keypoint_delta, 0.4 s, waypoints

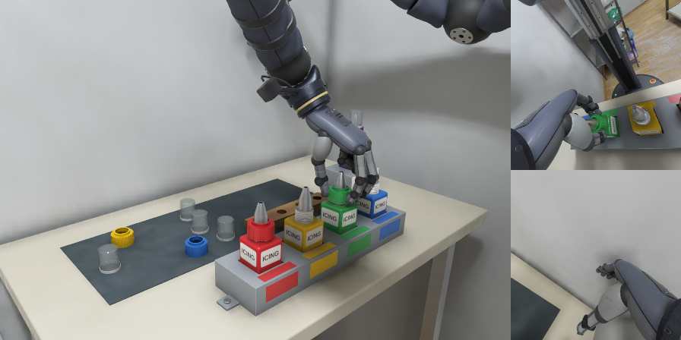R 35 60 957, 0 100 0, -70 0 72, 96, tips 15 -12 123, 21 106 124, 4 106 125, -13 107 122, -28 104 102. L 136 273 648, 0 100 0, -88 0 48, 29, tips 14 -24 124, 23 -67 125, 6 -69 125, -10 -43 56, -22 -42 51. Camera 374, 0 34 94, 100 0 0

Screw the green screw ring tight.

R500500500 L501500501493500500506500499t500504500i500496500m500496500r500500500l501501500
